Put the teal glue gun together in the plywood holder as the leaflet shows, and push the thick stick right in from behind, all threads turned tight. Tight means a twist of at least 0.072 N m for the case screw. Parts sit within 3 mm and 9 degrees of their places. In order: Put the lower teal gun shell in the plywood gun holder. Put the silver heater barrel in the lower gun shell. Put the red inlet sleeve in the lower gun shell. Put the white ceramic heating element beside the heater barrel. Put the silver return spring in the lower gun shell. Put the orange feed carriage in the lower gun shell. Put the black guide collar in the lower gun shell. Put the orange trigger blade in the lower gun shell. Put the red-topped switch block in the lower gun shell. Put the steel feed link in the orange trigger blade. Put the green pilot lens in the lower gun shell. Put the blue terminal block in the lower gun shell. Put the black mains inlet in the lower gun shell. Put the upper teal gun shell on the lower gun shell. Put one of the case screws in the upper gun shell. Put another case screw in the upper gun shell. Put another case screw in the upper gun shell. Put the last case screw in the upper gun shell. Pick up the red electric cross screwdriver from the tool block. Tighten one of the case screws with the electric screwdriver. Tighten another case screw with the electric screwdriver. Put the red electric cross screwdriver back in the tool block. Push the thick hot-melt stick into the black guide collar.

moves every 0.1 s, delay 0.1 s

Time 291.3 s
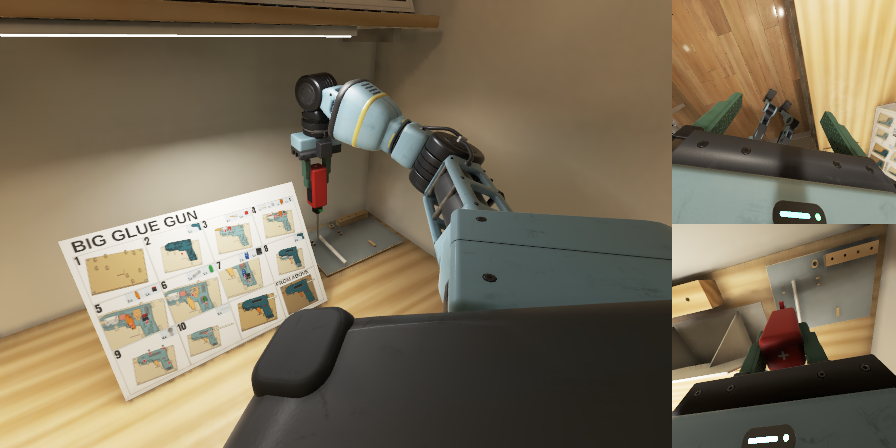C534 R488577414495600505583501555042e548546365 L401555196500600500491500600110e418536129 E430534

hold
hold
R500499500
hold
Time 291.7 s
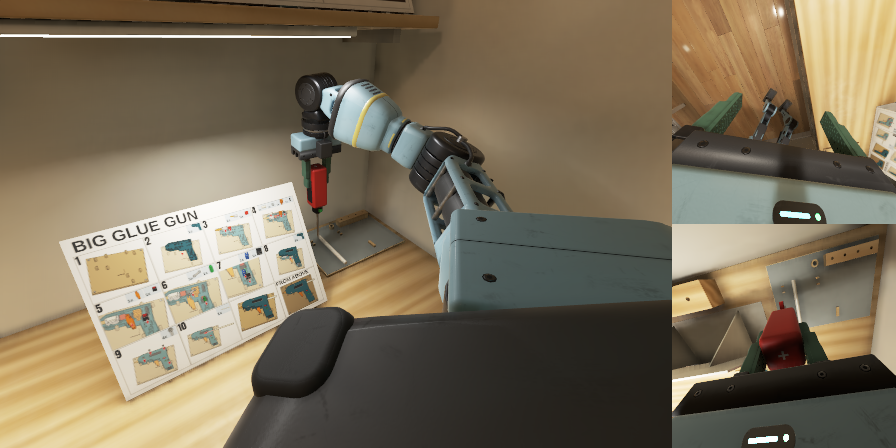C534 R488577414495600505583501555042e548546366 L401555196500600500491500600110e419536129 E430534

hold
R494498507
R486496515
R473494517500501499500
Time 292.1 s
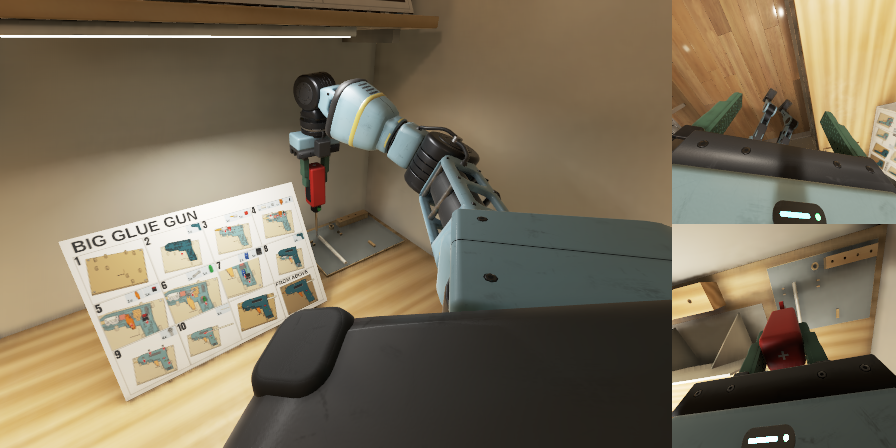C534 R485577417495600505583502555042e542546366 L401555196500600500491500600110e418536129 E430534

R462493513500501499500
R456492498
R454491485
R455491478
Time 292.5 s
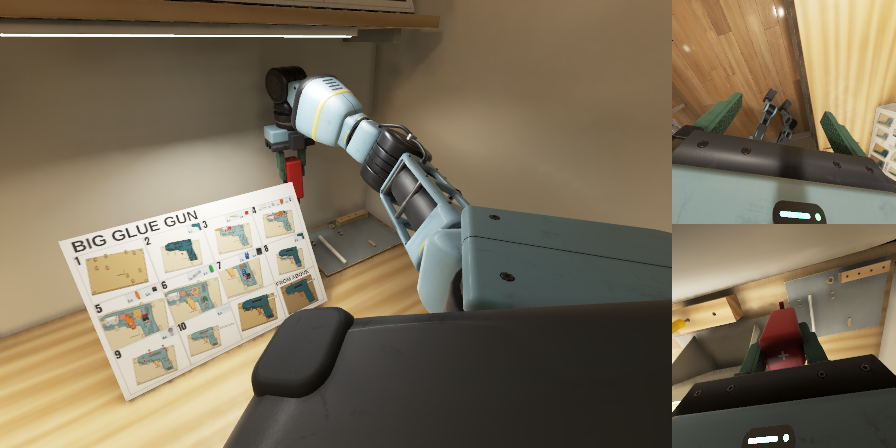C534 R467574417496600505584501554042e522545366 L401555196500600500491500600110e419536129 E430534

R455492476500500500500
R455493476
R456495476
R458497477e469493489
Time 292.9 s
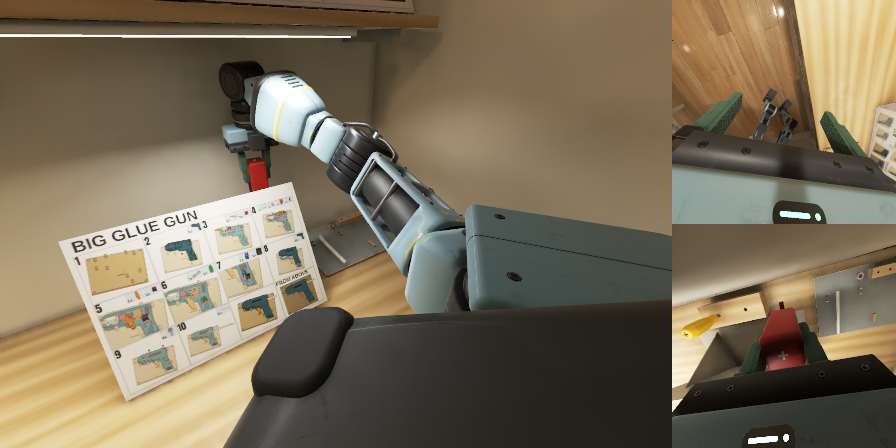C534 R447571407496600505584501554042e508544362 L401555196500600500491500600110e419536129 E430534

R460498479
R464499481
R468500482
R475499487
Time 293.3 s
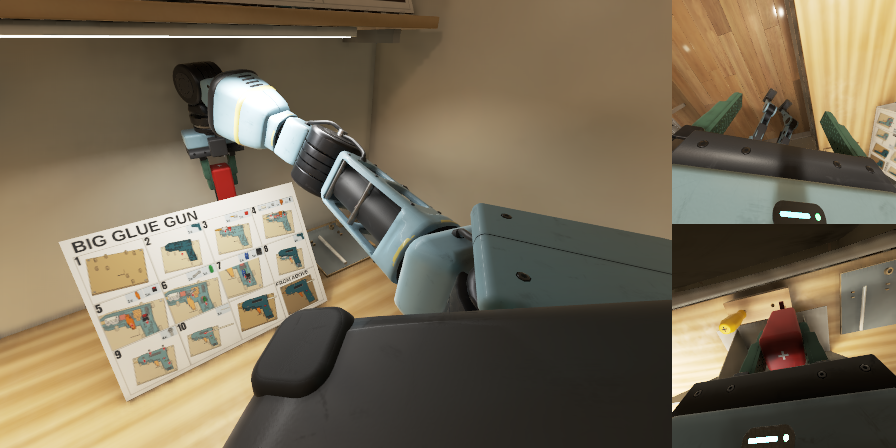C534 R431571398496600505584501554042e494541356 L401556196500600500491500600110e419536129 E430534

R484499491
R493499496
R498499499
hold
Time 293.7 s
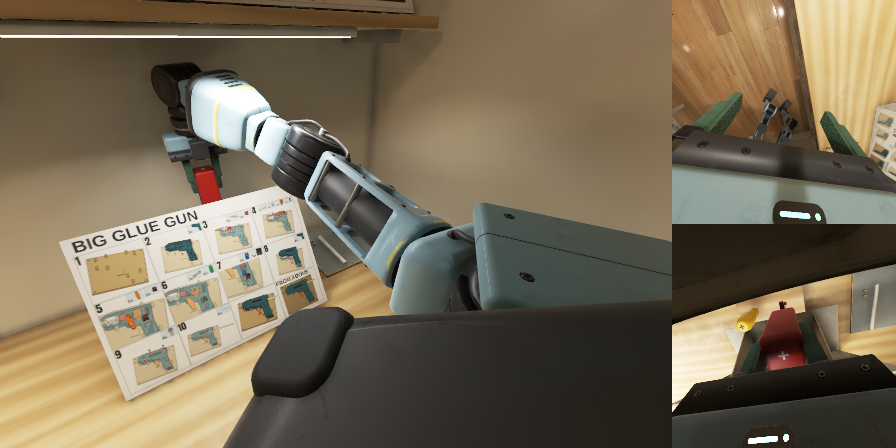C534 R426571396496600505584501554042e490540353 L401555196500600500491500600110e418536129 E430534

hold
R499503502
R499507505
R499509503
R499511501
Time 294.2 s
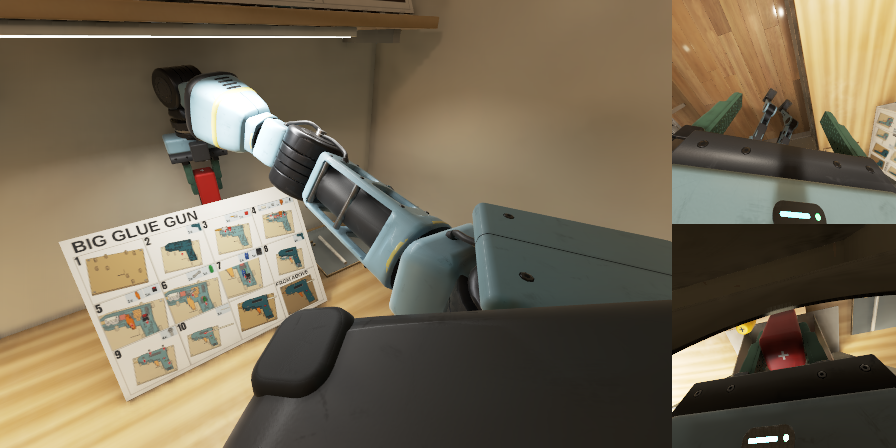C534 R426573397496600505584501554042e489541353 L401556196500600500491500600110e419536129 E430534

R500517500
R501523499
R501527499
R500526499
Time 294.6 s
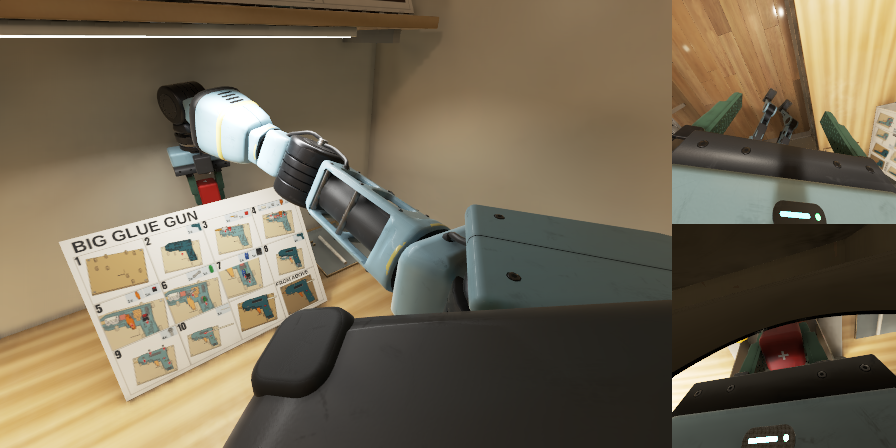C534 R426582397496600505584501554042e492547355 L401556196500600500491500600110e419536129 E430534

R500519499499500500500
R500511499
R500504499
R500501499
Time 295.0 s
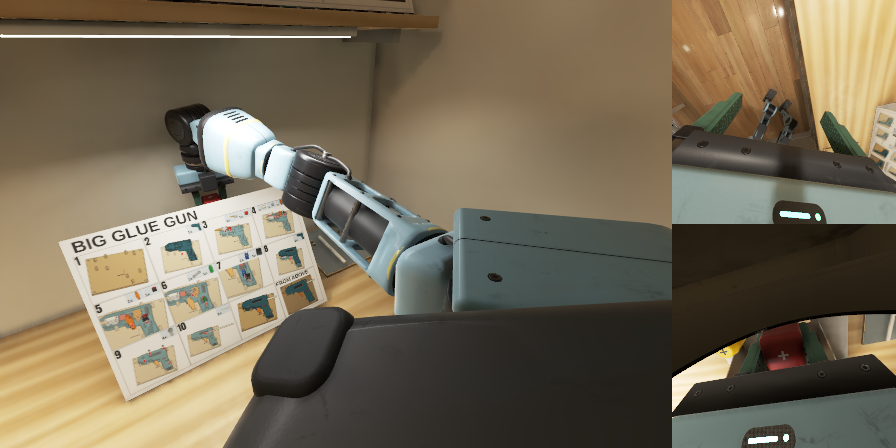C534 R426590397496600505584501554042e493550355 L401555196500600500491500600110e419536129 E430534

hold
hold
R500500499500500500516
hold
hold
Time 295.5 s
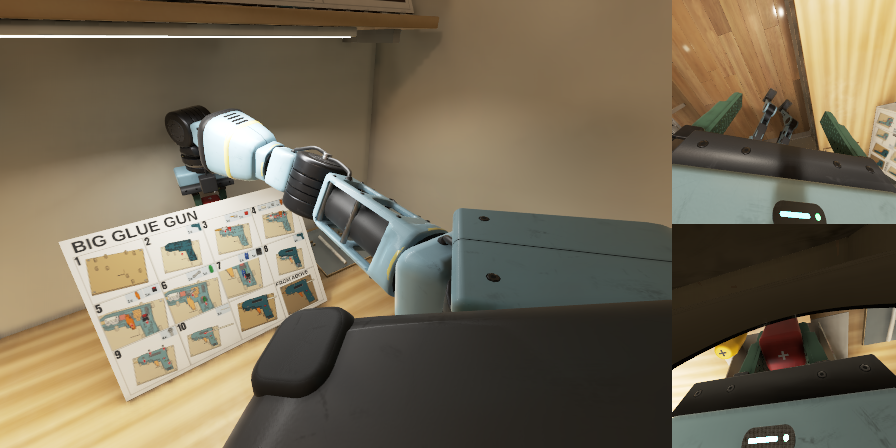C534 R426590397496600505584500555042e493551355 L401556196500600500491500600110e418536129 E430534

hold
hold
hold
hold
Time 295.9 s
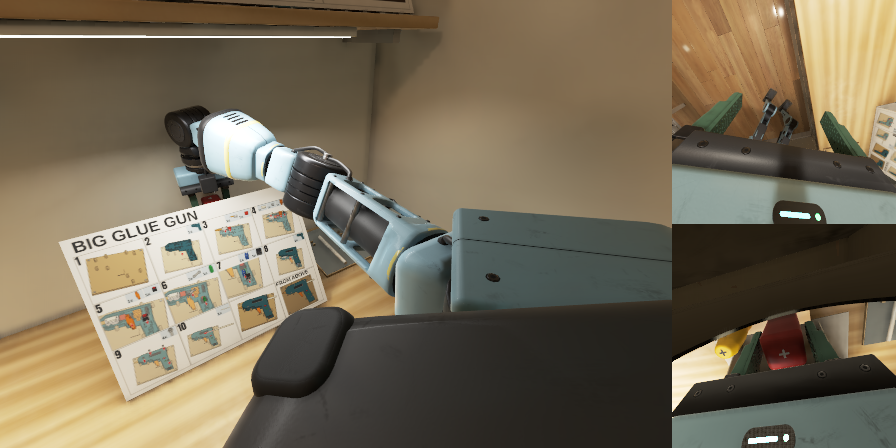C534 R426590397496600505584501554058e493551355 L401556196500600500491500600110e418536129 E430534

hold
R500495501
R500485501
R500475500
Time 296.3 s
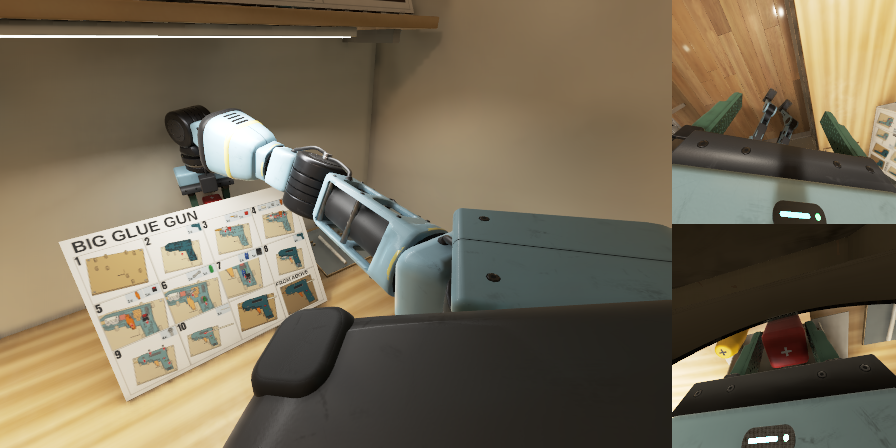C534 R426588397496600505584501554058e492549355 L401556196500600500491500600110e419536129 E430534

R500468499
R503471501
R509480505e505487502
R521490510
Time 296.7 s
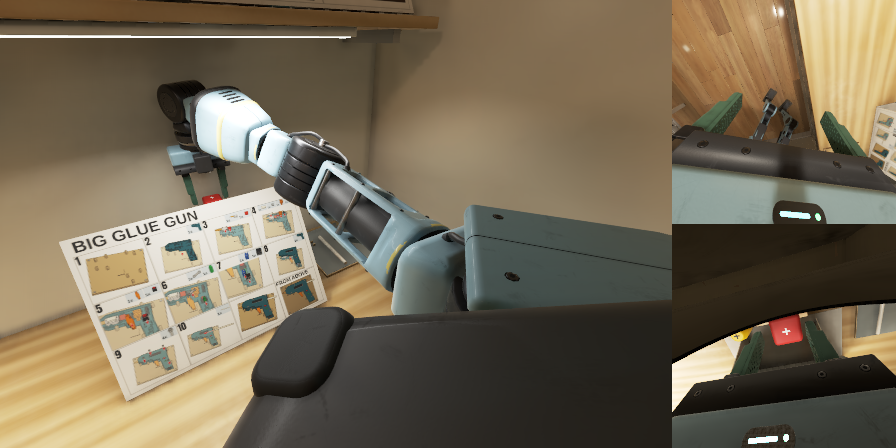C534 R427576397496600504584501554058e491543355 L401556196500600500491500600110e419536129 E430534

R534495516
R544499520
R550500522
R553501524500500500467
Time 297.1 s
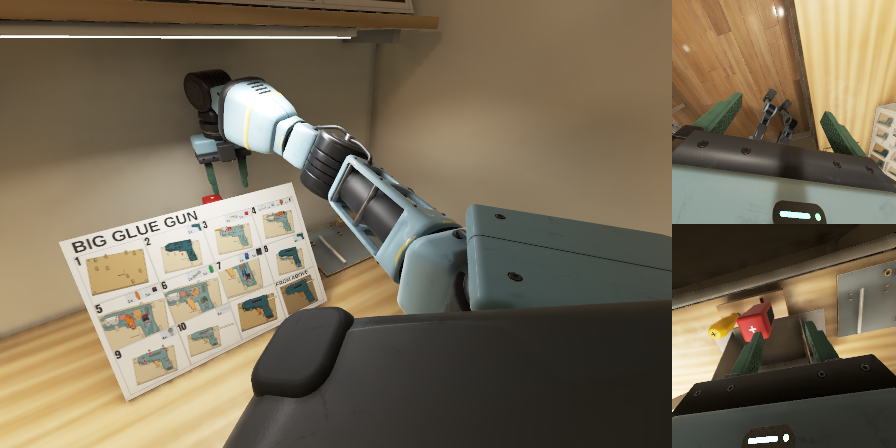C534 R443574405496600505584501554058e508545362 L401556196500600500491500600110e418536129 E430534

R556503526
R558504528
R558505528
R556511525499499499500
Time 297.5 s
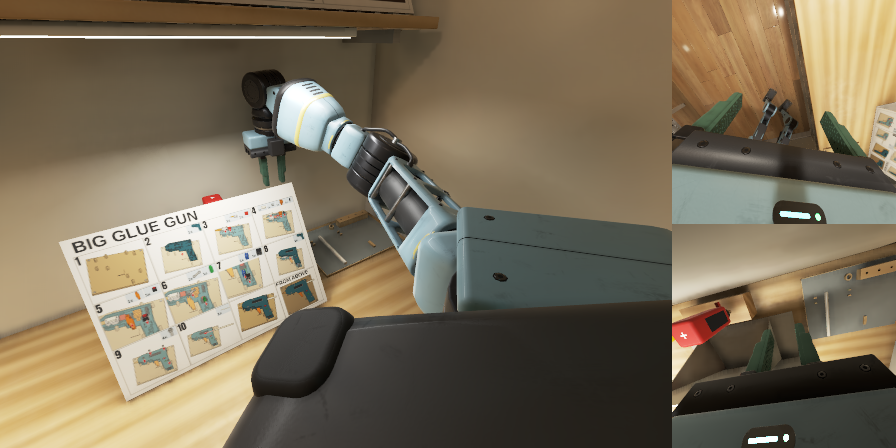C534 R468576417496600505584501554025e526547366 L401556196500600500491500600110e418536129 E430534

R552519521499498499500
R545532513499498499500
R534546504498496499500
R525555497498495498500
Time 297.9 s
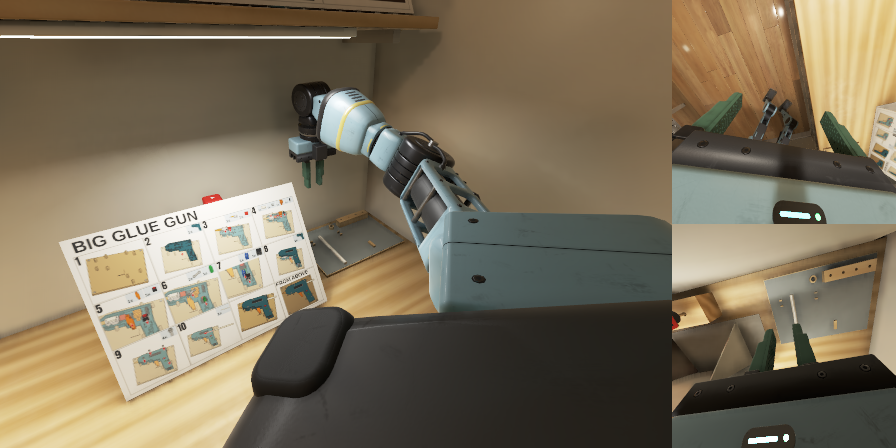C534 R489587424497600503582501557025e542550366 L401556196500600500491500600110e418536129 E430534

R518558494498496498500
R513553494498497498500
R509545496498498499500
R505535498499499500500
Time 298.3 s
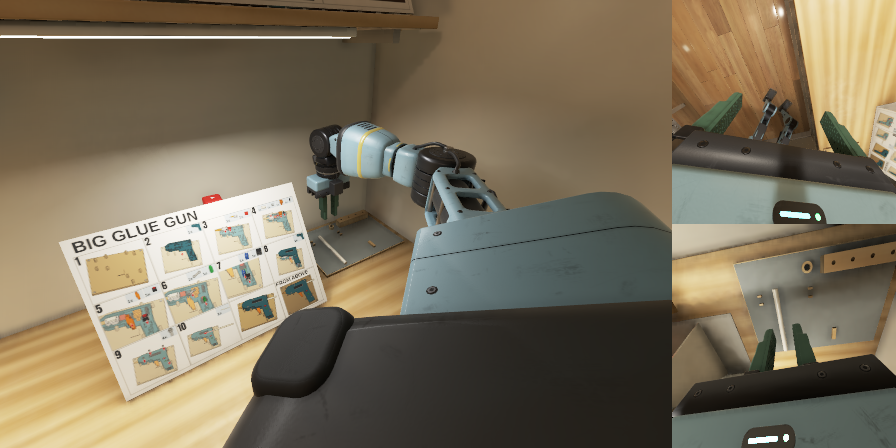C534 R496611422500600500578500562025e548553365 L401556196500600500491500600110e418536129 E430534

R502524499
R500513499
hold
R500501500
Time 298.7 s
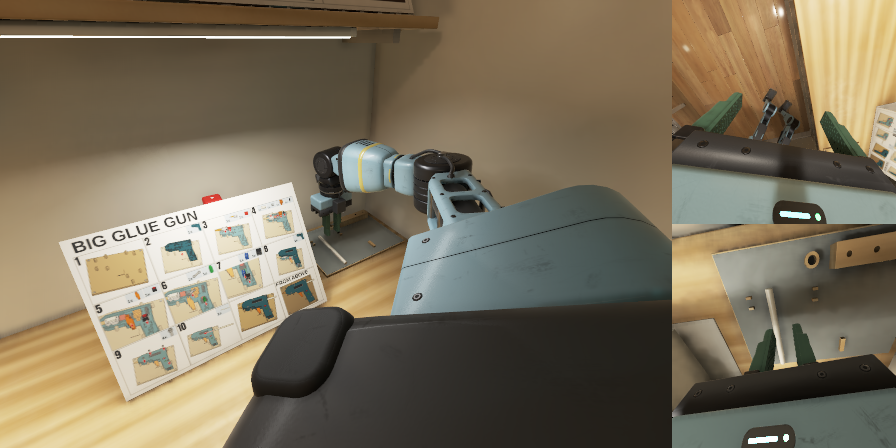C534 R497621422500600499578501562025e548554365 L401556196500600500491500600110e418536129 E430534

hold
hold
B500502499
B502508495
B504516490
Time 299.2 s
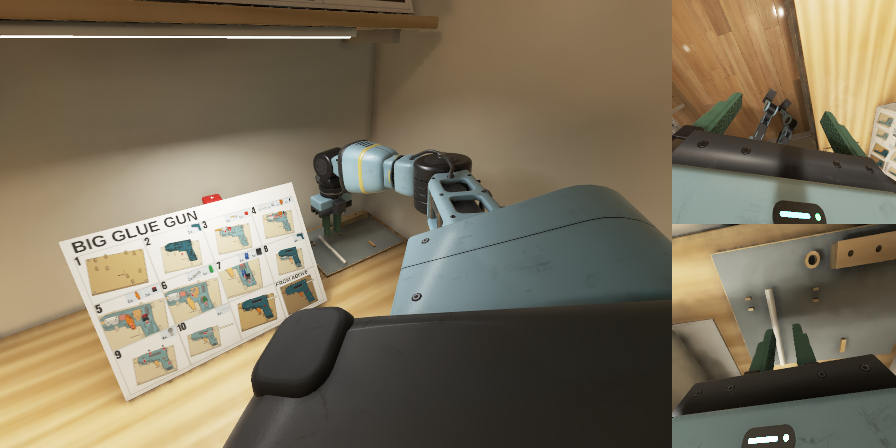C534 R497621422500600499578501562025e547554364 L401555196500600500491500600110e418536129 E430534

B506523485
B507528482
B507530481
B507529481
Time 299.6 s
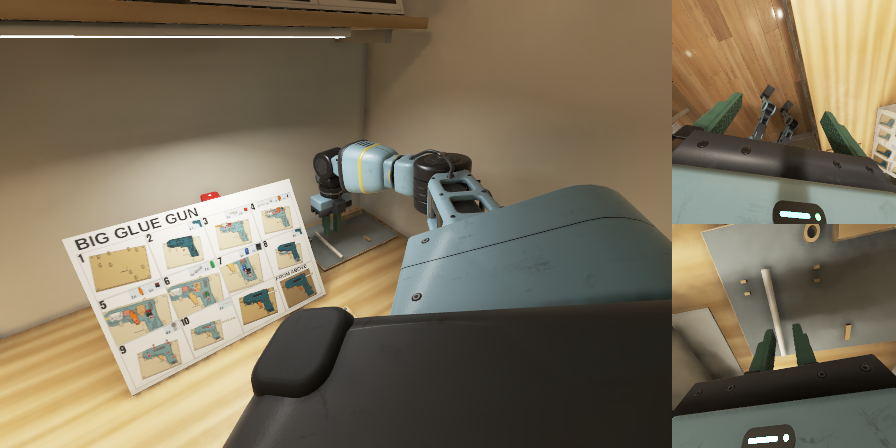C534 R497621422500600499578501562025e548554364 L401556196500600500491500600110e417536129 E430534

B506525483
B505519487
B503512493
hold
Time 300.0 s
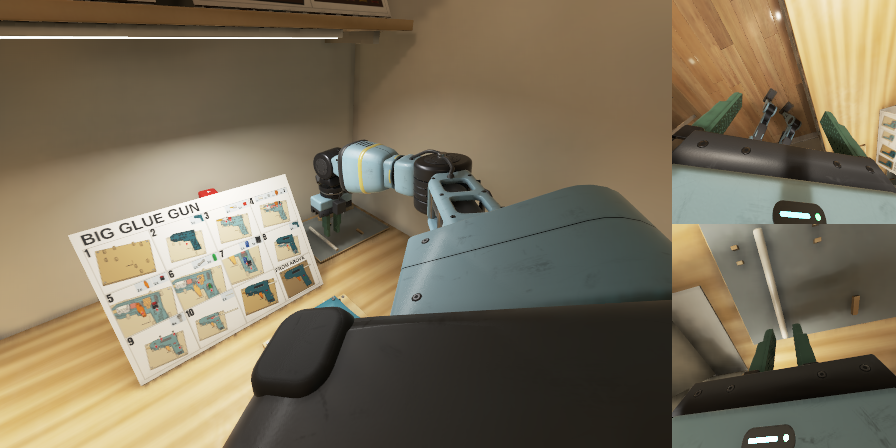C533 R497620422500600499578500562025e548554365 L401556196500600501491500600110e418536129 E430533

hold
hold
hold
hold
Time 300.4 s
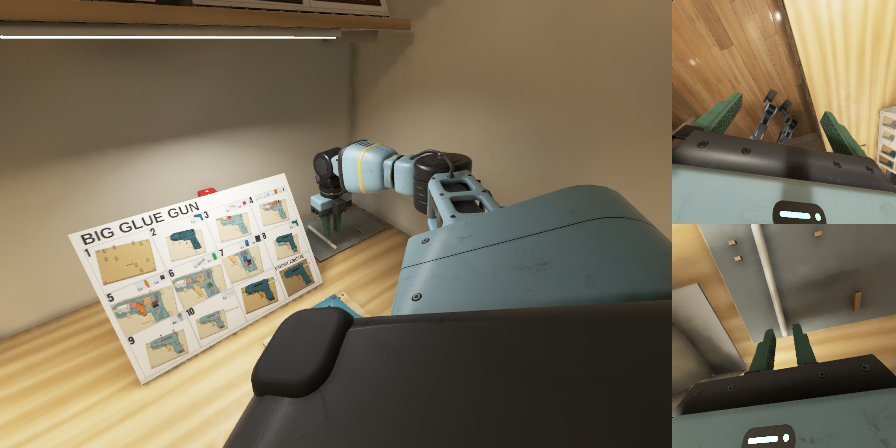C534 R497621422500600499578501562025e547554365 L401555196500600500491500600110e418536129 E430534

hold
hold
R497507501500500500493
R495514501
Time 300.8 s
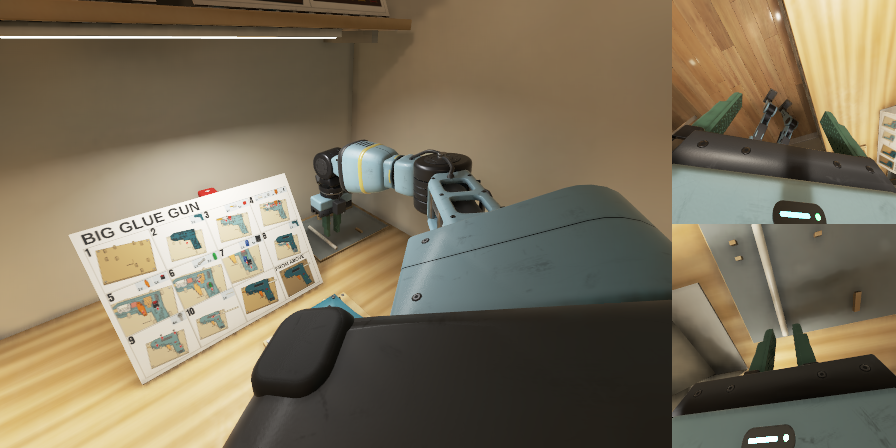C534 R497621422500600499578501562023e547555365 L401556196500600500491500600110e418536129 E430534

R497519501
R499521501
R500518500
R500513499
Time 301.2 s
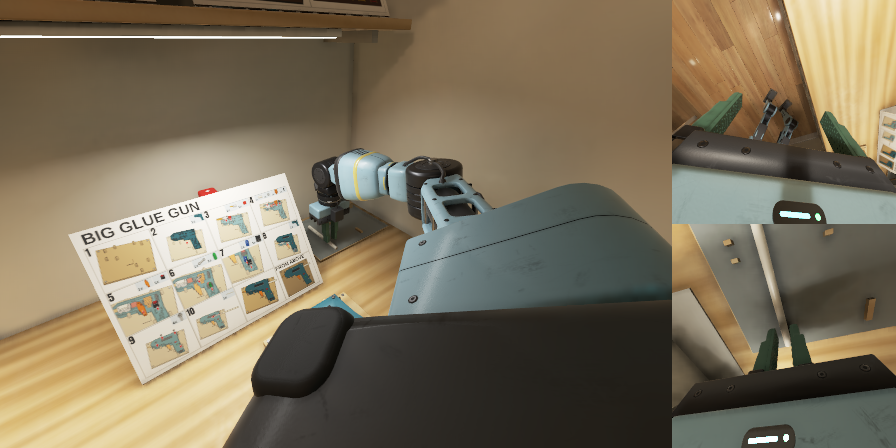C534 R496629422500600499578500562018e544558366 L401556196500600500491500600110e419536129 E430534

R500507500
hold
R500500500
R501500500501499500489
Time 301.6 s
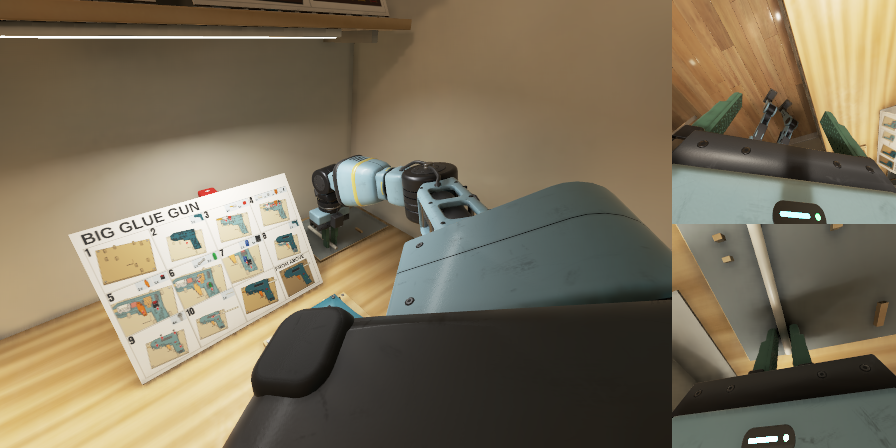C534 R495632422500600499578501562018e544559365 L401556196500600500491500600110e418536129 E430534

hold
R500500500500500500500
hold
hold
hold
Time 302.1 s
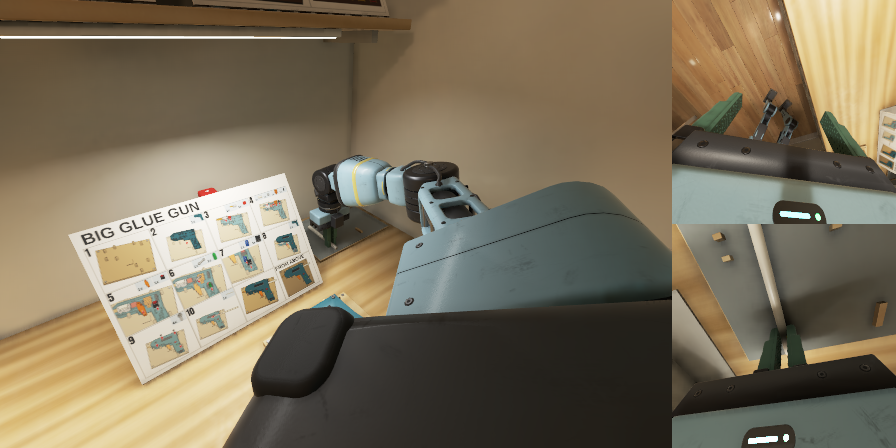C534 R496632422500600500578500563010e544558365 L401556196500600500491500600110e418536129 E430534

R500489500
R500477500
R504466497500496500500
R510459493500490500500
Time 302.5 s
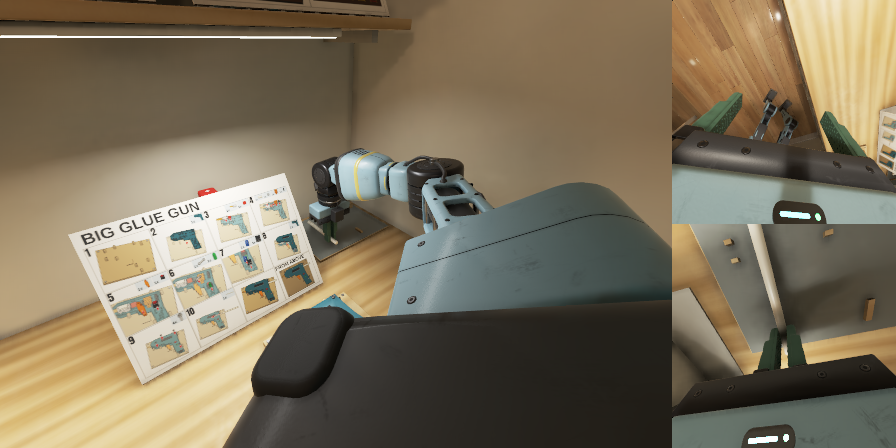C534 R496623422500600500576500565010e547555365 L401556196500600500491500600110e419536129 E430534

R520457487500481500500
R528460480499473500500
R532462473499468500500
R531466468500465500500e544472481
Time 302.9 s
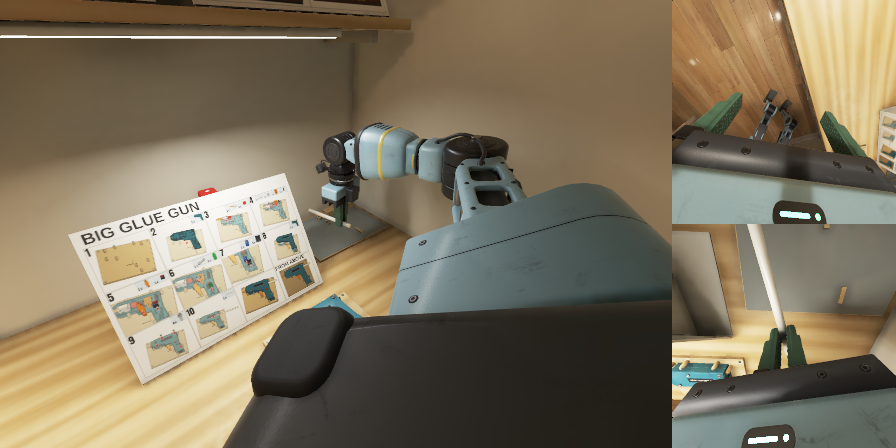C534 R507605413500600500547500588010e563542361 L401556196500600500491500600110e418536129 E430534

R527475460500463499500e541475478
R522485454499462499500
R517497450499462500500
R511509449499463500500
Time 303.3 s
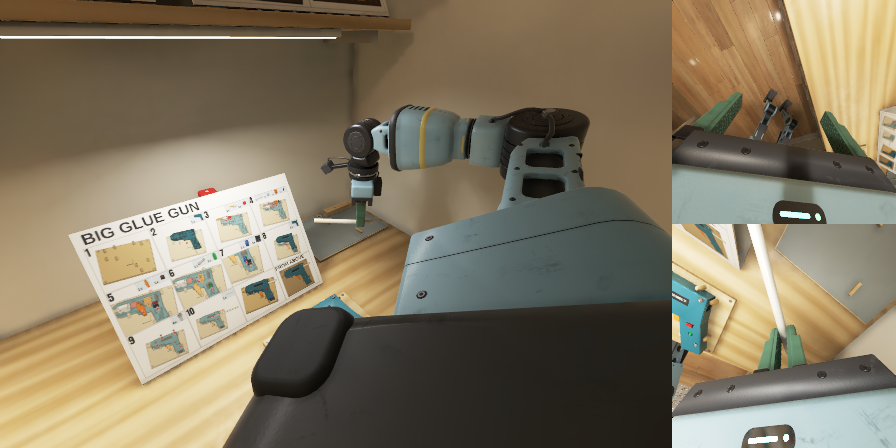C534 R518598394500600501492499600010e580532351 L401556196500600500491500600110e418536129 E430534

R502523452499465500500
R495533458499468500500
R493534466499474500500e500505501
R493529474499480500500
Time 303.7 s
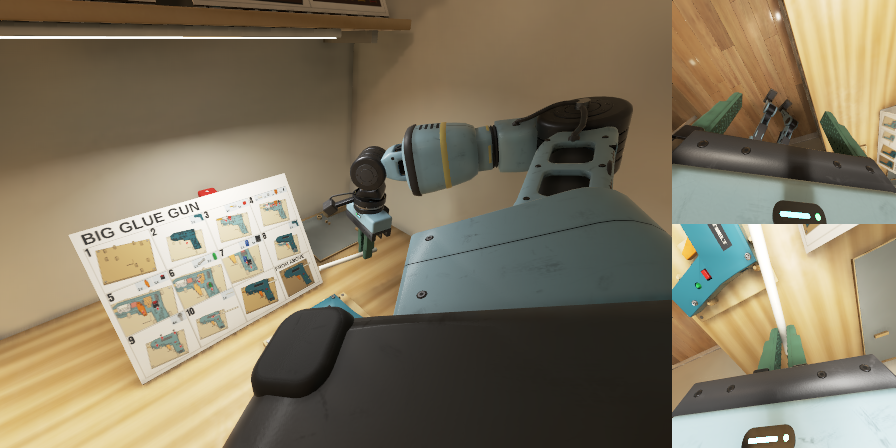C534 R517610376500600501447500585010e584530348 L401556196500600500491500600110e419536129 E430534

R495522484499488500500
R498516492500494500500
R499509497
hold
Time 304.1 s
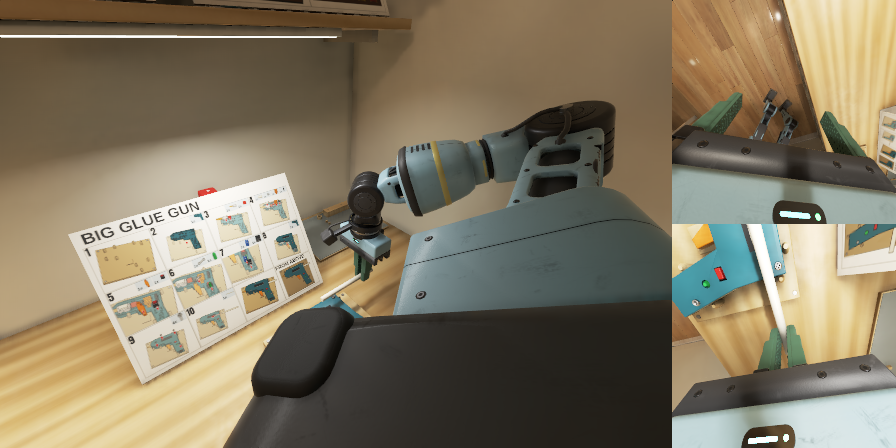C534 R516617371500600501437500577010e583531350 L401555196500600500491500600110e419536129 E430534

hold
hold
R508501505
R518503511499500500500
R526506516
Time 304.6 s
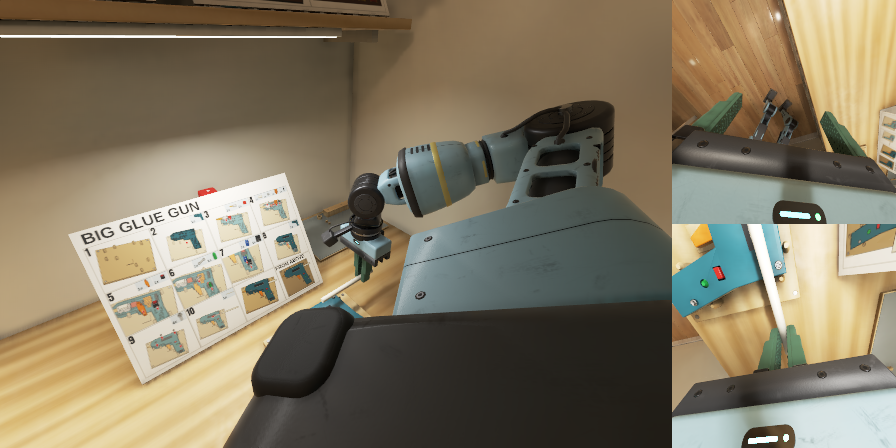C534 R518618373500600500437500578010e584530348 L401555196500600500491500600110e419536129 E430534

R530509518500499500500
R523516514
R513522508e499507503
R503520502
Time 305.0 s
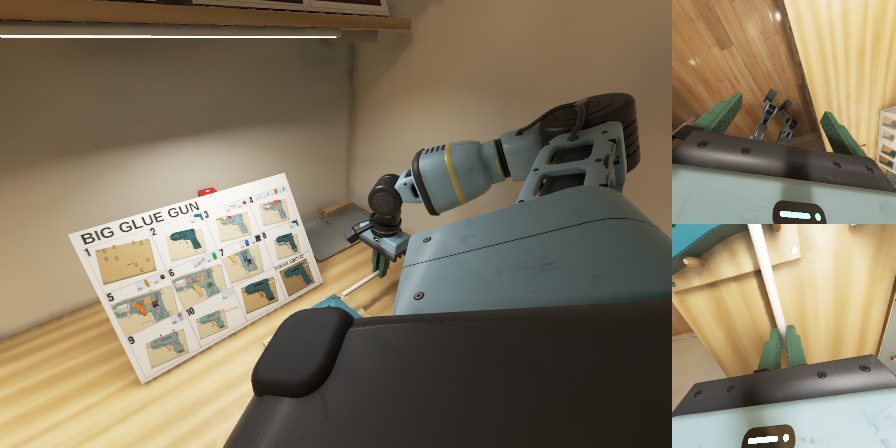C534 R529624379500600500436500577010e586530347 L401555196500600500491500600110e418536129 E430534

R497514498
R497507497
hold
hold
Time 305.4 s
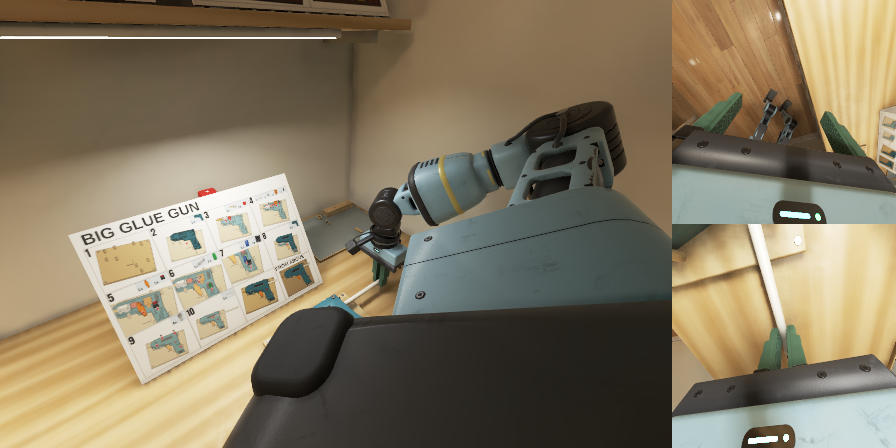C534 R528629379500600500436500577010e584532348 L401556196500600500491500600110e418536129 E430534

hold
R498500498
R496500497
R496500497
R496500497
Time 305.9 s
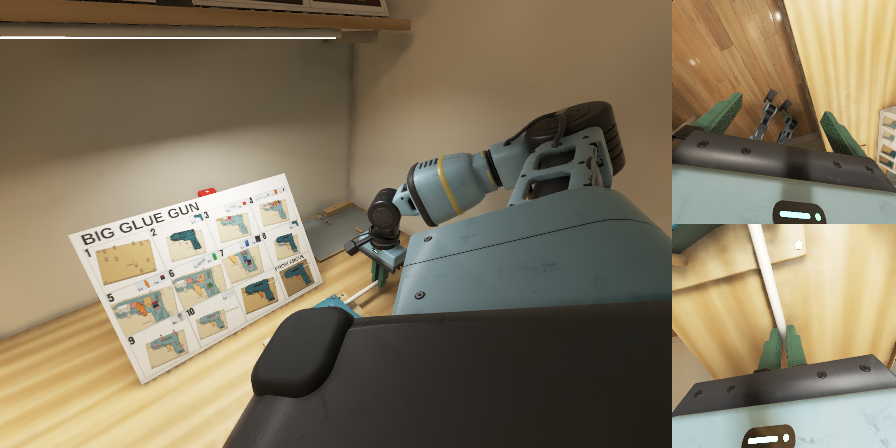C534 R527629378500600500436500577010e584532349 L401556196500600500491500600110e418536129 E430534

R496500496
R495500496
R495500496
R496500496
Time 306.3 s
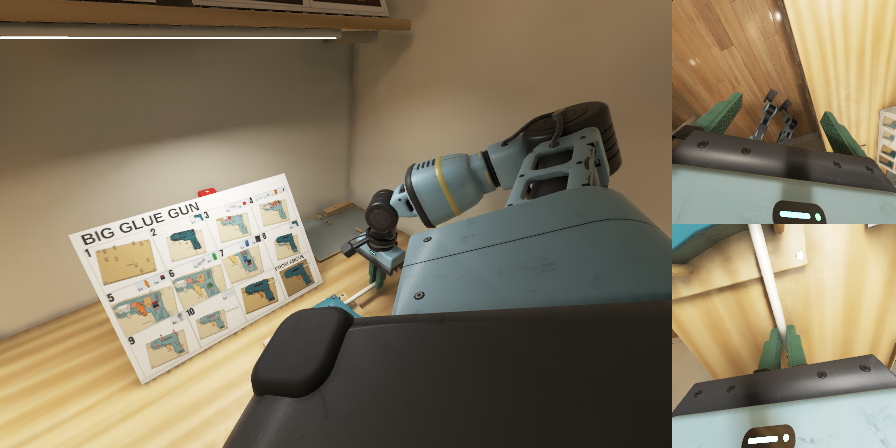C534 R525629376500600500436500577010e583532349 L401556196500600500491500600110e418536129 E430534

R496500497
R495500497
R495500496
R496500496500501500500
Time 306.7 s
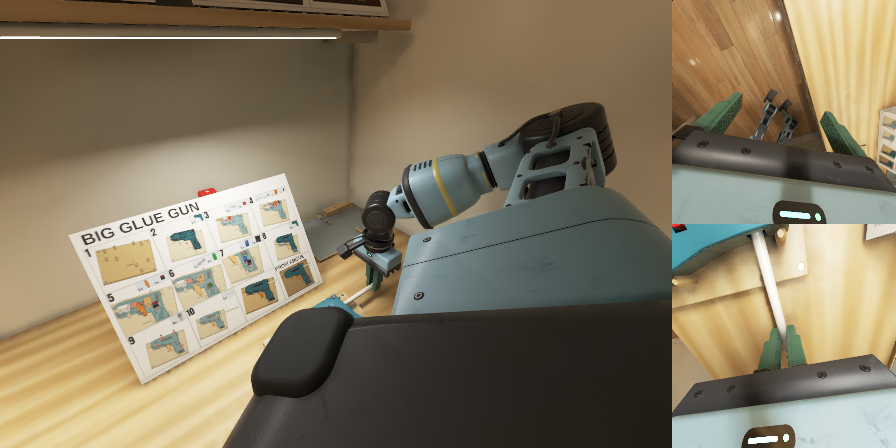C534 R523629375500600500436500577010e582532350 L401556196500600500491500600110e418536129 E430534

R496500496
R496500497
R496500497
R495500496
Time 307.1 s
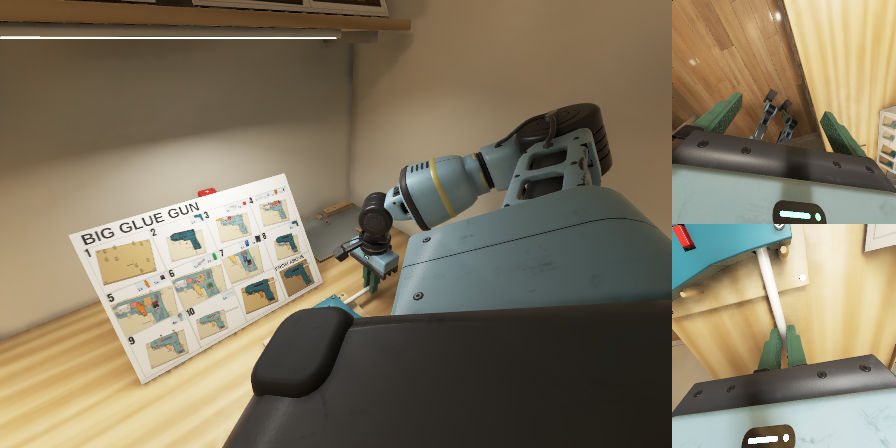C534 R521629373500600500437500578010e582533351 L401556196500600500491500600110e418536129 E430534

R495500496
R496500496
R496500496
R495500497
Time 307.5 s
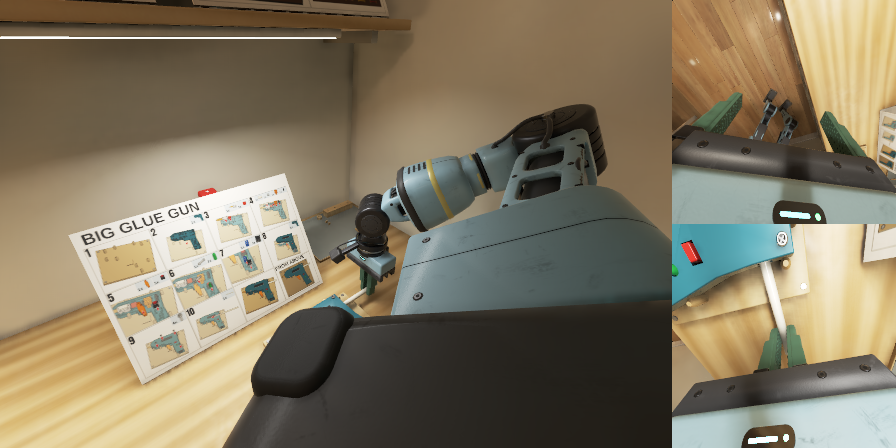C534 R520629372500600500437500578010e581533351 L401556196500600500491500600110e418536129 E430534

R495500497
R496501496
R496500496
R496500497
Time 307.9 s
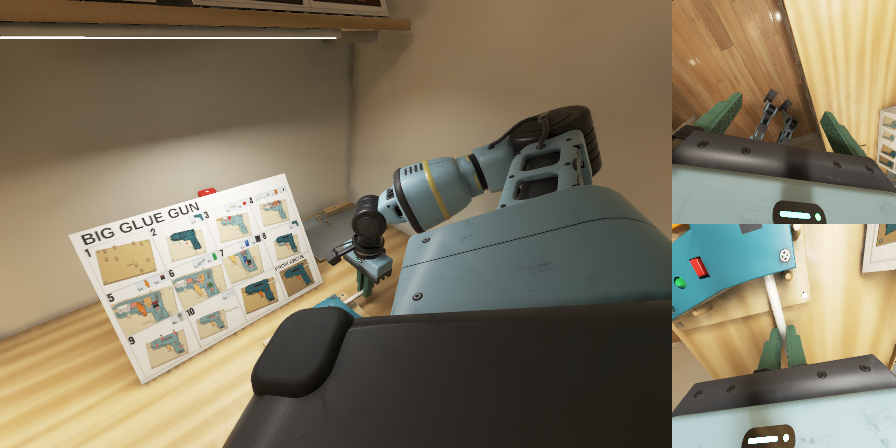C534 R518629370500600500437500578010e580534352 L401556196500600500491500600110e418536129 E430534

R496500497
R496500496
R495500496
R495500496
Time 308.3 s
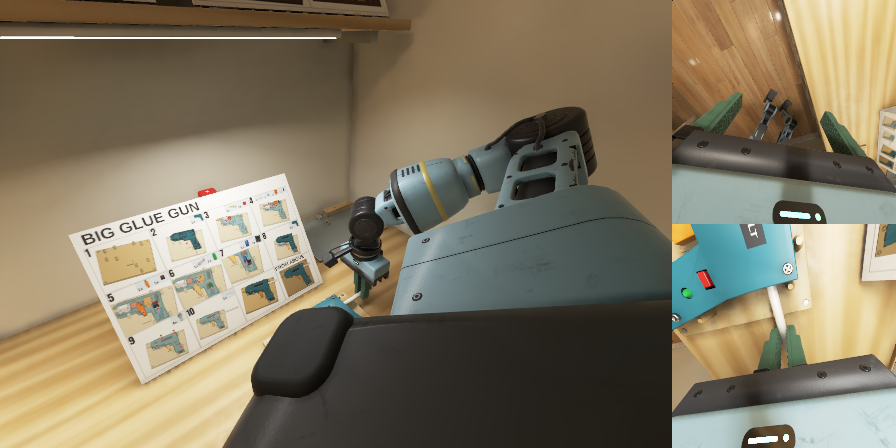C534 R516629368500600500437500578010e579534353 L401556196500600500491500600110e418536129 E430534

R496500497
R496500497
R496500496
R496500496
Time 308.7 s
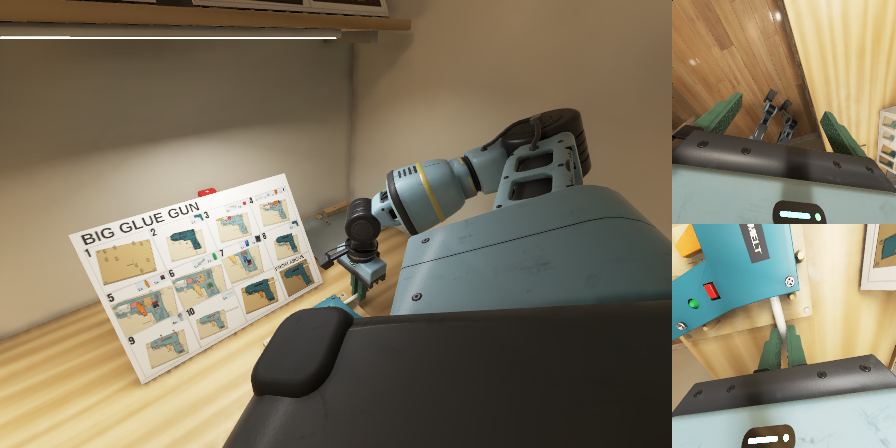C534 R514629367500600500437500578010e578535353 L401556196500600500491500600110e418536129 E430534

R495500497
R495500496
R495500496
R496500497
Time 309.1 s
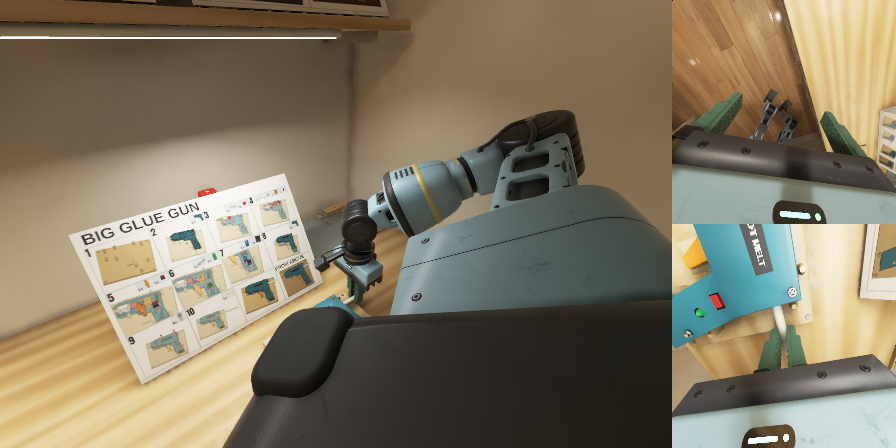C534 R512629365500600500437500578010e577536354 L401556196500600500491500600110e418536129 E430534

R496500497
R496500496
R496500496
R497500498
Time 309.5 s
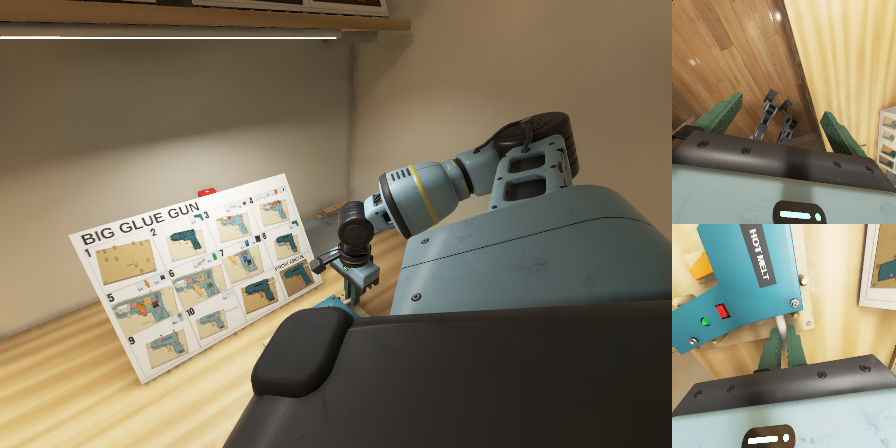C534 R510629364500600500437500578010e576536355 L401556196500600500491500600110e418536129 E430534

hold
hold
R500500500500500500507
hold
